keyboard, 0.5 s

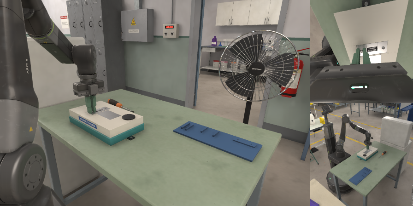R -261 299 754, 0 100 -1, 71 0 70, 8. Base. Camera 371, 0 33 94, 100 -1 0

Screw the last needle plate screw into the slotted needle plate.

> e24 z15
